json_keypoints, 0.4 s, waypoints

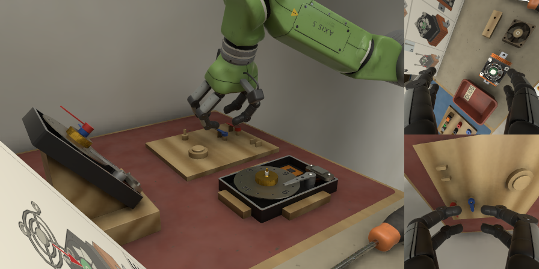R 353 -600 44, -18 -36 -91, 90 -44 -1, 30, tips 18 -23 131, 18 23 130, -18 24 131, -18 -24 131. L 611 -56 148, 39 -19 -90, -92 -10 -38, 126, tips 18 74 147, 18 -74 147, -18 -74 147, -18 74 147. Camera 887 -235 273, -74 -57 -37, -60 80 -3
{"right": {"points": [375.0, -556.5, 153.5, 330.3, -589.1, 44.1, 375.5, -611.3, 43.8], "thumb": [18.5, -23.3, 130.7], "index": [18.4, 23.0, 130.4], "middle": [-18.4, 23.6, 130.5], "ring": [-18.4, -23.5, 130.6]}, "left": {"points": [563.3, -33.8, 255.5, 543.5, -63.5, 119.6, 677.7, -49.0, 175.6], "thumb": [18.4, 74.0, 146.6], "index": [18.4, -74.1, 146.5], "middle": [-18.4, -74.1, 146.5], "ring": [-18.4, 74.1, 146.5]}}

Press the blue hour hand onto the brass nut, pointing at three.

{"right": {"points": [376.1, -556.2, 141.9, 336.8, -591.6, 32.5, 371.2, -608.4, 32.3], "thumb": [18.4, -16.3, 130.7], "index": [18.4, 18.0, 130.4], "middle": [-18.4, 18.6, 130.5], "ring": [-18.4, -18.5, 130.6]}, "left": {"points": [563.3, -34.0, 255.5, 543.5, -63.6, 119.6, 677.8, -49.2, 175.5]}}
